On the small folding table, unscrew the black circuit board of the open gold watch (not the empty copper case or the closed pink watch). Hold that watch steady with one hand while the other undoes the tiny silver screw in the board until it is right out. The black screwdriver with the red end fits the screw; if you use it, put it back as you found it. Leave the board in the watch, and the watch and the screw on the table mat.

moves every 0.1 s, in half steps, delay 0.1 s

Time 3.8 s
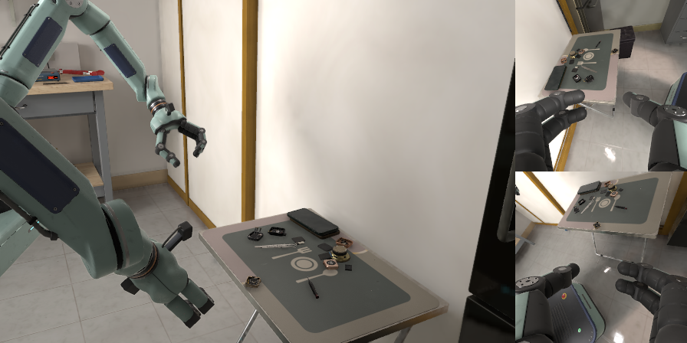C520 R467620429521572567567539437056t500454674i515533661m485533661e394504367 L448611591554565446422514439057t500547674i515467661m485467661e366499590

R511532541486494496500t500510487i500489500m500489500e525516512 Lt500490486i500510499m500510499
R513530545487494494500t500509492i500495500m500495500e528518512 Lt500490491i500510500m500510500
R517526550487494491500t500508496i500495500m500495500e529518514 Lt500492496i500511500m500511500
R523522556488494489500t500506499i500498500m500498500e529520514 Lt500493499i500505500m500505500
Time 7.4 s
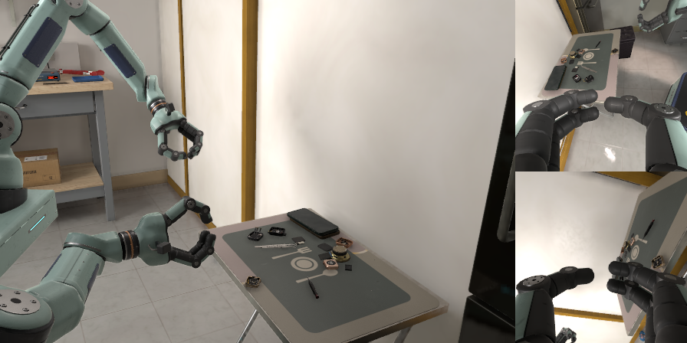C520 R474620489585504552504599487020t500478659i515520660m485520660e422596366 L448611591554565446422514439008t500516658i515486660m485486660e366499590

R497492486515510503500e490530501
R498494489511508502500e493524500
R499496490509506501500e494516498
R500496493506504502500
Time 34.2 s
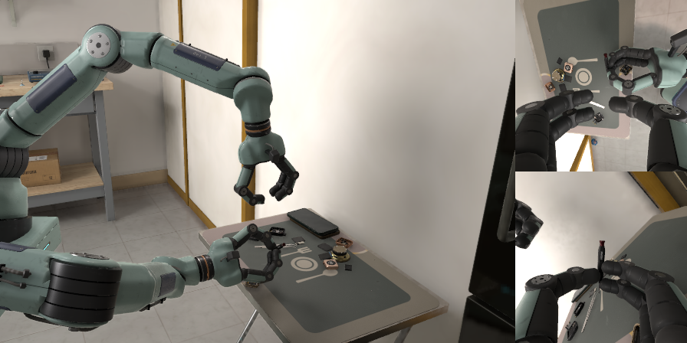C520 R512643505589500546530576443000t500487659i515510661m485509660e435600397 L508613514516598508412518455022t500523659i515479661m485478660e412526531

R500504500466500482500e505466525 L500500500
R500504500466500482500 Le503502507
R500504500466500482500
R498508499465500484500
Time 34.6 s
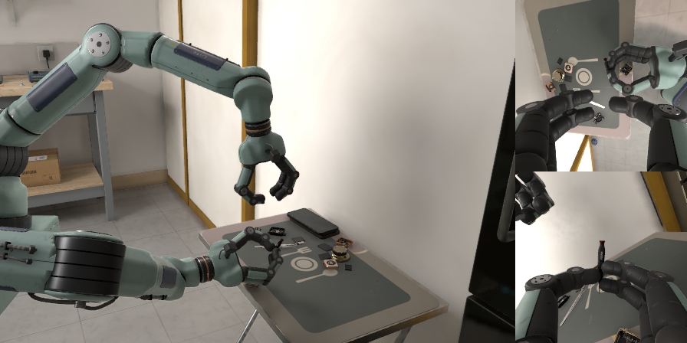C520 R512644505589500547539555426000t500487659i515510661m485509660e436593402 L508613514516598508412518455022t500523659i515479661m485478660e413526531

R498504499465502484500
R500504500466502482500
R500506500466500482500
R500506500465500484500
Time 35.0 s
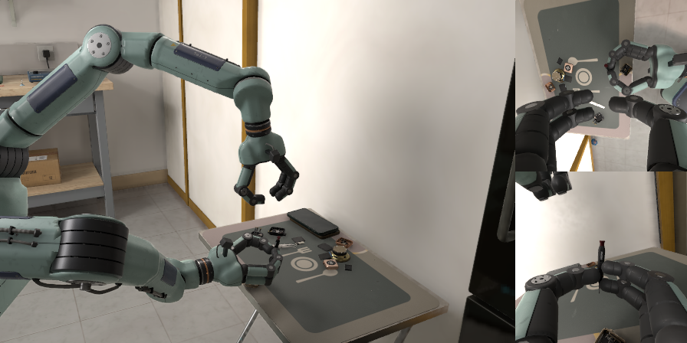C520 R512646505589500546544529415000t500487659i515510661m485509660e437588406 L508613514516598508412518455022t500523659i515479661m485478660e413526531

R499504502465500484500
R500502500466500482500
R500502500477500487500
hold
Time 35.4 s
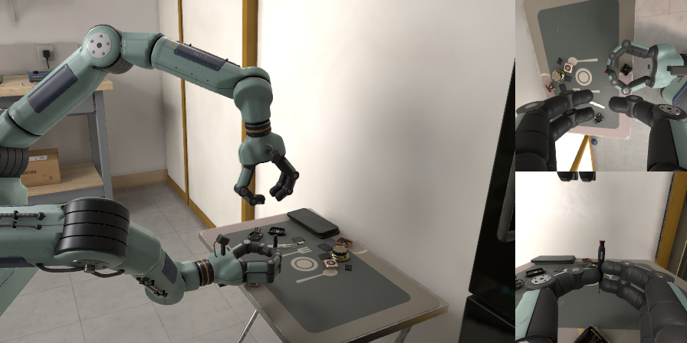C520 R512646505589500546546501411000t500487659i515510661m485509660e437584411 L508613514516598508412518455022t500523659i515479661m485478660e413526531

hold
hold
Lt500501501i500498501m500499501
Lt500512510i500487510m500487510
Lt500534519i500463519m500463519
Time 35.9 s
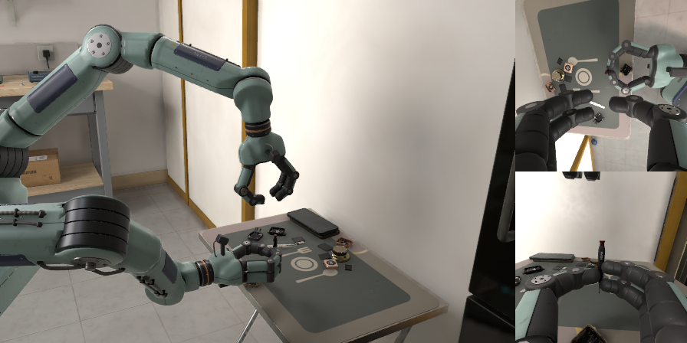C520 R512647505589500546546500411000t500487659i515510661m485509660e437583412 L508613514516598508412518455024t500524660i515478661m485477661e413526531

Lt500552518i500443516m500443516
Lt500553507i500447506m500448506
Lm500468499
Lt500518497i500486498m500486498
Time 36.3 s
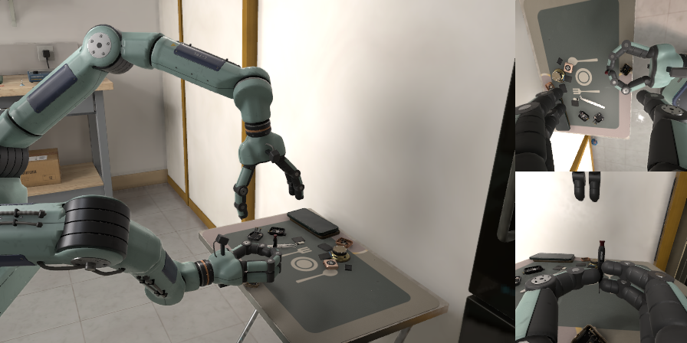C520 R512647505589500546546500411000t500487659i515510661m485509660e437583412 L508613514516598508412518455141t500581679i515418680m485418680e413526531

Li500495499
hold
Lt500504497i500498498m500498498
Lt500496501i500512504m500512504
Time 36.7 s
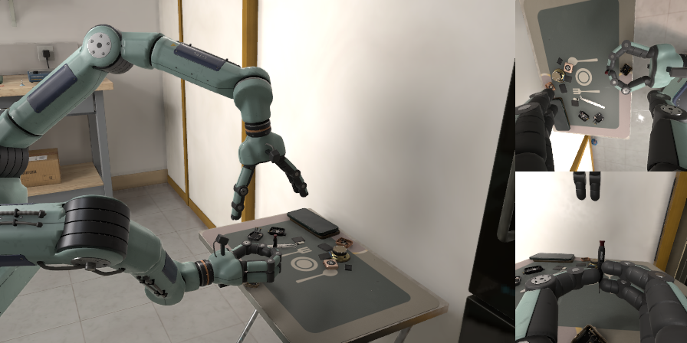C520 R512647505589500546546500411000t500487659i515510661m485509660e437583412 L508613514516598508412518455152t500592677i515410678m485410678e413526531

Lt500483506i500514504m500514504
Li500514504m500514504
Lt500483505i500514503m500514503
Lt500483505i500514503m500514503
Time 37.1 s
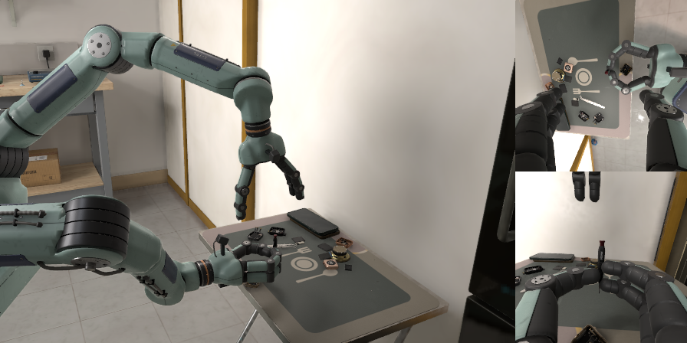C520 R512647505589500546546500411000t500487659i515510661m485509660e437583412 L508613514516598508412518455132t500578682i515424682m485424682e413526531

Lt500483504i500514503m500514503
Lt500483503i500514502m500514502
Lt500485502i500514501m500514501
Lt500488501i500514501m500514501
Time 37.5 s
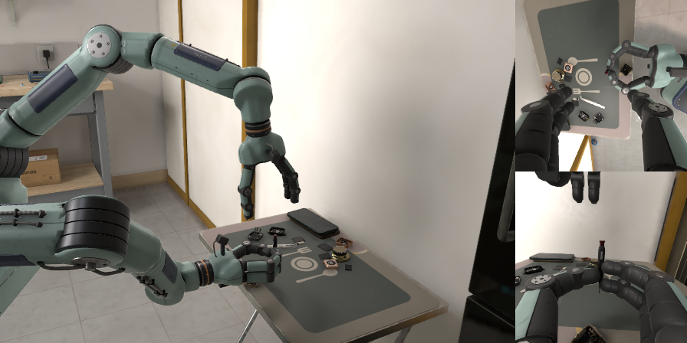C520 R512647505589500546546500411000t500487659i515510661m485509660e437583412 L508613514516598508412518455094t500558686i515441685m485441685e413526531

Lt500491500i500514500m500514500
Li500514500m500514500
Lt500494499i500514499m500514499
L502504497501504503500t500494499i500514499m500514499
